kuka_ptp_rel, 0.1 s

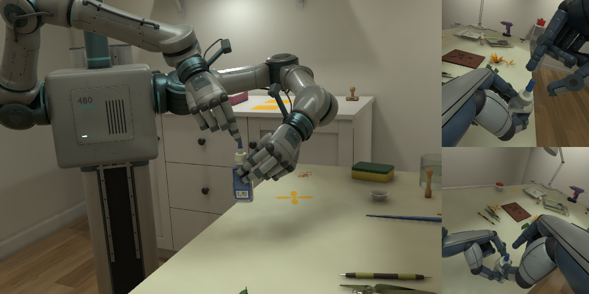R joints 148 -13 65 88 95 55 -85, 443 269 205, 3 39 -92, 100 -6 0, 15, tips 15 24 122, 15 71 123, 6 36 87, -9 31 78, -18 32 70. L joints 55 102 119 112 136 58 156, 451 282 125, -17 -77 -61, -98 21 1, 22, tips 15 -26 122, 24 -62 123, 6 -64 123, -8 -28 64, -17 -31 56. Torso joints 633. Camera 1310 95 400, -96 16 -24, 18 98 -6

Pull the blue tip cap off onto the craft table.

R: PTP_REL {A1 -0.31, A2 -0.51, A3 -0.21, A4 -0.04, A5 -0.39, A6 -0.37, A7 0.77}
R: GRIP(14.8)
L: GRIP(7.3)
